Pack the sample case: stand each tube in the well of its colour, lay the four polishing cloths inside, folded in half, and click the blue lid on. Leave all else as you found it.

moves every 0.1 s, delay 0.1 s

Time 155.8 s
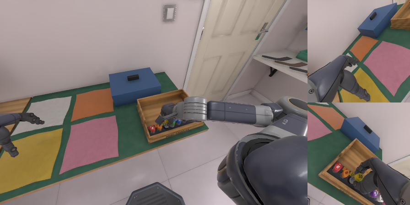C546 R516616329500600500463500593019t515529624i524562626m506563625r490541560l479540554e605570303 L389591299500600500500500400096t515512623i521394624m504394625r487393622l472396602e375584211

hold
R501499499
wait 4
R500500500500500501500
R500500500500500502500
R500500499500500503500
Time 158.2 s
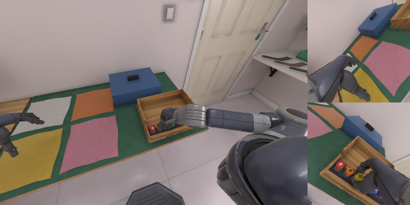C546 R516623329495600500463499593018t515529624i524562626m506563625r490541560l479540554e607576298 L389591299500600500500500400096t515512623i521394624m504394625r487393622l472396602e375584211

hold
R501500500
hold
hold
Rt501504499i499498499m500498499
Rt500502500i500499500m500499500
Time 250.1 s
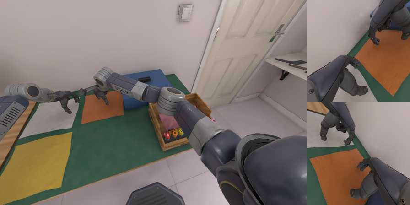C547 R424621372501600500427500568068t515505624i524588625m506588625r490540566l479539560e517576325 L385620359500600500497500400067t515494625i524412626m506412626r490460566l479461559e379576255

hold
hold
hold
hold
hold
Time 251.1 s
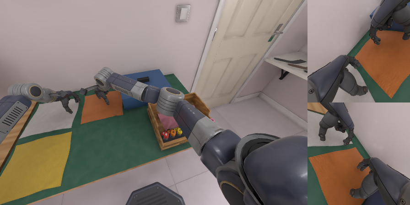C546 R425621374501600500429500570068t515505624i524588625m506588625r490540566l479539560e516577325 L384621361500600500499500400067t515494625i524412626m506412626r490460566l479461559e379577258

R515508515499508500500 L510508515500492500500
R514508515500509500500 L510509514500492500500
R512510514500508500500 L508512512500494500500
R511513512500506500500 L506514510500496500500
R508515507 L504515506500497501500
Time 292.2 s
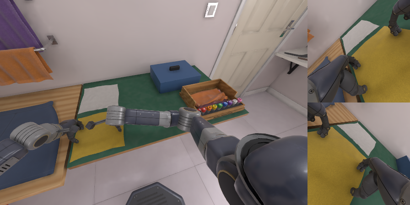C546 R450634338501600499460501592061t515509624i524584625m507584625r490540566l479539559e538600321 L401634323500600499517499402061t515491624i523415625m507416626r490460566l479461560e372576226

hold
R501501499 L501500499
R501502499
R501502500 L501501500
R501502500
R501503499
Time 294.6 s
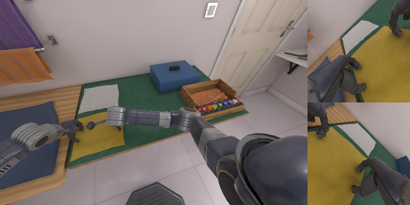C546 R450635338500600500460500591047t515516624i523573625m506583626r490540566l479539559e538601321 L401635323500600500517500402048t515486624i523426625m506419625r490460566l479461560e372577226

Rt500504500i500496500 Lt500495500i500504500m500505500
Rt500504500i500496500 Li500504500
R501503499t500504500i500495500m500500501 Lt500495500i500504500m500505500
Rt500504500 Lt500495500i500504500m500505500
Rt500505500i500494500 Lt500494500i500504500m500505500
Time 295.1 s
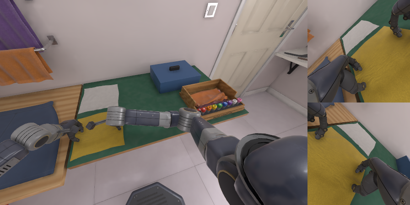C546 R450635338500600500460500592041t515519624i524569626m507582625r490540566l479539559e538601321 L401635323500600500517500402040t515482625i523433625m506422625r490460566l479461560e371577226

Ri500499500m500501500 Lt500494500i500504500m500505500
R501502498499500500500t500505500 L500502499t500493499i500504500m500505499
Rt500505500 Lt500493499i500504500m500506499
R501503499 Lt500497499i500504500m500505500
R501503499t500505500 L500501500i500505500m500504500
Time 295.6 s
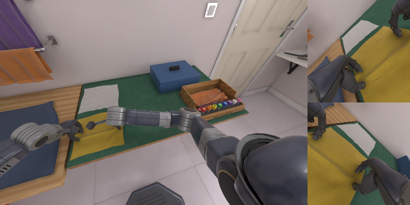C546 R450635338500600500460500592037t515524625i524570626m507583625r490540566l479539559e538601321 L401635323500600500517500402031t515479625i523438625m506428625r490460566l479461560e371577226

Rt500506499 Li500505500m500504500
Li500506500m500505500
Rt500508498i500494499m500497500r500500499 Li500507499m500504500
Rt501516495i499489497m500491498r500500497l500501498 L501502498i500506499m500505500
Rt502524491i498485495m499487497l501500497 Li500502499m500505500
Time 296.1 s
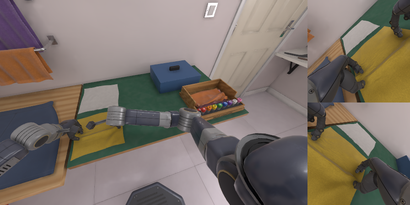C546 R450635338500600500460500592031t515529624i524569626m506582625r490540566l479539559e538601321 L401635323500600500517500402024t515477624i524443626m507433625r490460566l479461560e372577226

Rt502522491i498485495m499487497r500500497l501500497 Lm500505500
Rt502513495i499492498r500500497l501501497 Lm500505500
Ri499492498m500494499r500500497l501500498 L501501498m500505500
R501502499t502508497m500495499r500500497l500500498 Lm500506500
Rt502509497i499490497m500495499r500500497l500500498 Lt500493499i499503499m499503498l500500499
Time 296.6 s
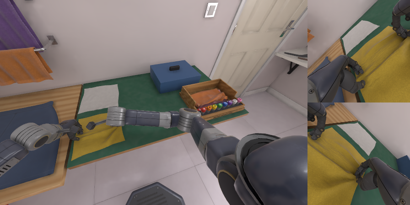C546 R450635338500600499460500592000t516549618i523558623m506567622r490540561l479539555e538601321 L401635323500600500517500402020t515477624i524444625m507439626r490460566l479461560e372577226

Rt502510496i499489497l500500498 Lt501482496i498509497m499508496r500500497l500500498
Ri499488497m500497500r500501498l500501498 Lt502473492i497513495m499511494l501500497
R501503499t502511495i498487496m500496500 Lt503476492i497513495m499511495r500500497
Rr500501499 L501500500i498509496m500508497r500500497l501499497
Rt502509496i498488496m500497499r500501499l500501499 Lt502487495i498511496r500500497
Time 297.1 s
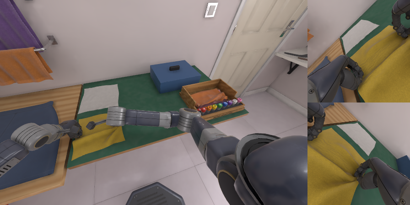C546 R450635338500600500460500592000t515554617i523554624m506562622r490540558l479540552e538601321 L401635323500600499517499402000t515458620i523452623m505451620r490460563l479461557e372577226

R501499499500500500500t503509496m500497499 L501499499t500505504i501500502m501497505r500500504l500501503
Rt503509496r499501499l500501499 Lt500504504i500500501m500498504
Rt503510496i497488495m500497499r499501499 Lt500501503i499500501m500500503
R501500500r499501499 Lt500497501m500503501
Ri496490496m500496499r500502499 Lt500496501m500503501
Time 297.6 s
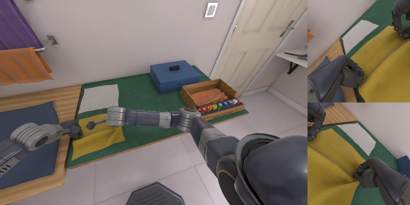C546 R450635338500600500460500592000t515556618i524550623m506561622r490542556l478542551e538601321 L401635323500600500517500402000t515461624i524451625m506451625r490460566l479461559e372577226

Rt503510496i496491497m500495499 Lt500494500
R501499500t503510495r500501500 L501500499t500505499i500491500m500488500
R501498500t501486507i501502502m501503503r500497508l501498506 L501497499t500514498i500482500m500476498
Rt501490506i501499501m501500503r500497510l501497509 L501496500t501524498i501475501m500470499
Rt502492505i501497500m501499502 Lt500529499i500479501m499472499
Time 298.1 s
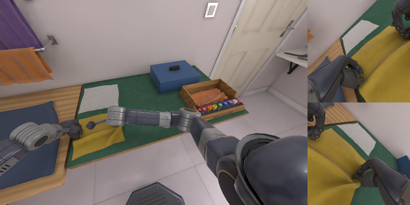C546 R450635338500600500460500592000t513554619i523551625m506561623r490542558l478541552e538601321 L401634323500600499517499402007t515464624i524444625m506441625r490460566l479461559e372576226

Rt502497503i500496499m500496501r500500504 Lt500519500i499481500m500484501
R501499499m500495500 Lm500494500
Rm500494500 Lm500500501
R501498499m500494499 L501497499
R501495499m500493499 L501494499
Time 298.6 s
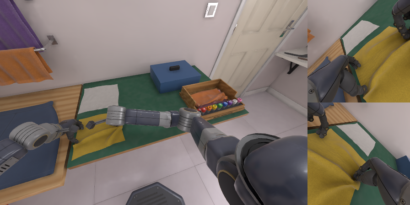C546 R450634338500600500460500592000t513547624i524549625m507558626r490540566l479539560e538601321 L401634323500600499517499402061t515491624i524416626m506415625r490460566l479461559e372576226

R501490499m500493499 L502492498
R501486499m500492499 L502490498
R501487498i499500500m499492498 L502491497
R501489498t503506498i499499500m499494497 L502493495
R500492497t504518493i497493497m498490494r500500498l500501498 L502496495
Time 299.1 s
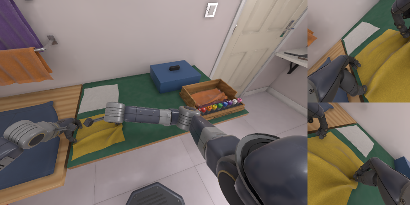C546 R450629338500600500460500592000t513544625i524548625m507554627r490540566l479539560e537599322 L401630322500600499517499402061t515492624i524416626m506415625r490460566l479461559e371574225

R501495496t505528488i496488495m498485491r500500497l501500497 L502498496
R501498497t502497500i500503501m500497499l500501498 L502499497
Rt502497500m499497499r500500499l500501500
Rr500500501l500500501
Rt503504498i500500499m499495497
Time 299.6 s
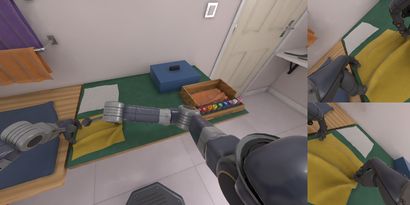C546 R450627337500600500460500592000t513543625i523549625m507553627r490540563l479540557e536598323 L402629321500600500517500402061t515492624i524416626m506415625r490460566l479461559e371574224

Rt503507498i500500499m500495497r500500499l500500499 Lt500497501i500502500m500503500
Rt502502499i500503500m500500498 Lt500494501i500501500m500502500
Rt502489500i503514501m500511500r500500501l500500501 L501500500t500497500
R501501499t502480500i502523501m500516500 Lt500497500i500501500m500502500
Rt501479500i501521500m500517500r500500502 L501501500t500501500m500501500
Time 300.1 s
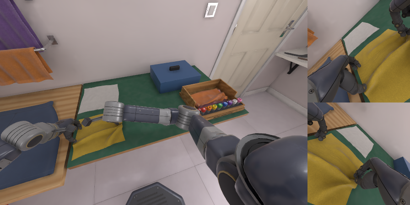C546 R450627337500600500460500592004t515538624i524555626m506558625r490540564l478539558e536598323 L402629321500600499517499402055t515487625i524417626m506417626r490460566l479461559e371574224

Ri499513499m500511500r500500502l500500501
R502500500r500500501 Li500501500
L501500500
R501500499
hold
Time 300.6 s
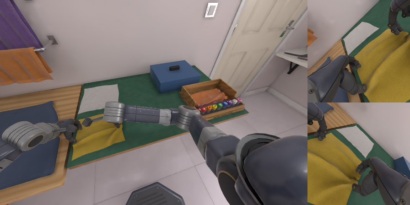C546 R450628337500600500460500592037t515520624i524573625m507573625r490540566l478539559e536599322 L402630321500600499517499402055t515488625i524418626m506418626r490460566l479461559e371574224

L501499499
hold
R501501500 L501500499501501500500
R500502501500499500500 L501501499
R500504501501498500500 L501503499500502500500
R499505501501498500500 L501504499
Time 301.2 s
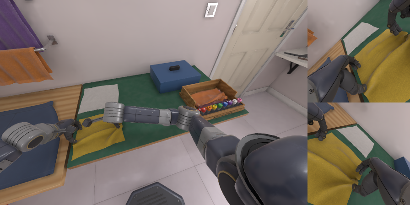C546 R450628337500600500459500591038t515520624i524573625m507573625r490540566l478539559e536599322 L402630321500600500517500401055t515488625i524418626m506418626r490460566l479461559e371575224

R499506501500498500500 L501504499500502501500
R499507501500498500500 L501504499501502501500
R500507500 L502504499501502500500
R500506499 L502504499
R501506499 L501504499
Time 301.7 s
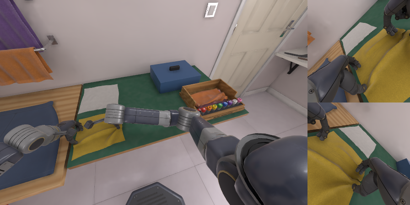C546 R449632338500600500456500590038t515520624i524573625m507573625r490540566l478539559e537600321 L402633321500600501513501401055t515488625i524418626m506418626r490460566l479461559e372576223

R501506498e502500500 L501504500
R502504499 L501503500
R501502499
R501501499 L501501499
hold
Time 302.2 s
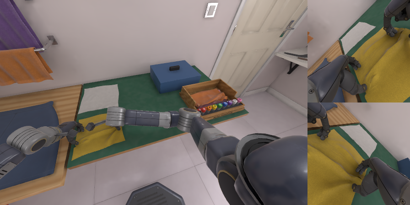C546 R449635337500600501457500590038t515520624i524573625m506573625r490540566l478539559e537601321 L402635321500600501513501401055t516488625i524418626m506418626r490460566l479461559e372577223

Lt499500500
Lm501500500
Rm500501500
Lt499501500
Rt500502501i500498500m500497500 Lt499498500i500502500m500503500
R501501500t500510500i500490500m500495500 L500501500t500489500i500511500m500511500
R500502501i500495500m500495500 L500502502t500488500i500512500m500512500
R500502502501500500500t500503500i500495500m500495500 L500502503i500507500m500506500
R500502503t501501499i500497500m500495500 L500502504501500500500t500499499m500503499
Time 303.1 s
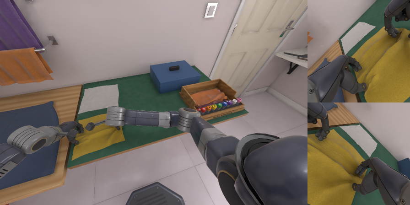C546 R449635338500600500456500590030t514523625i524566625m506568625r490540566l478539559e537601322 L402635321500600500513500401041t515485625i524429626m507428626r490460566l479461559e372578224

R499502504t501507499i499498500m500498500 L499502505t501488498i500505499m499504499r500500499l500499499
Rt502519496i499494498m500495498r500500498l501500498 L499502504t502476495i499511497m499509497r500500497l500500498
R500502503t503531491i498490496m499491495r500500497 L500501504t503465492i498514496m499513496l501500497
R500502504t503531490i499488496m499489495r500500497l501500497 L500501504i499511497m500511496r500500497l501500497e500500504
R500500502t501515494i499493498m500494497r500500497 L500500503t499510503i501492502m501494502r500500502l500500502e499497503
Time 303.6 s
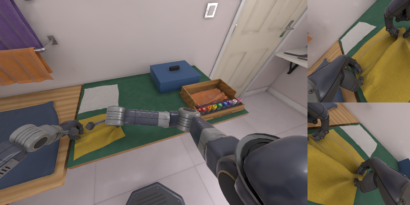C546 R448635339500600501456500590001t516542620i522557623m506559622r490540564l479539557e537601321 L402636323500600501512501401004t517460620i522442622m506440622r490460563l479461557e372578225

R501499501t501507498i500496500m500497500r500500497l501500498 L501498502t498519506i502488503m501490504r500500502l500500502
Rt500504499i500497500m500498500r500500497l500500498 Lt498518505i502487503
Rt500502500i500498500m500499501r500500497l500500498 Lt499510502i501493502m500496502r500500501l500500501
R500500500t499500501i500499500l500500498 Lt499508501i500499500
Rt499498502i500500501m500500501r500501497l500501498 Lt499507501m500498501
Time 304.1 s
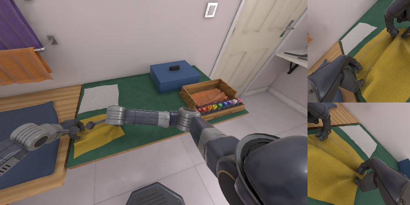C546 R448635339500600501456499590001t517541621i523556624m506559623r490540559l479539554e537601321 L401635324500600502512502401027t515473624i524430626m506432625r490460565l479461559e372577226

Rt499497502i500501501r500501499 Li499502500m500498501
Ri500501501r499502499 L501499500
R501500499t500499500i500500501m500499500 Li500501500
Rr500501501l500500501 L501500499m500498500
hold
Rm500499500 Lt500501500
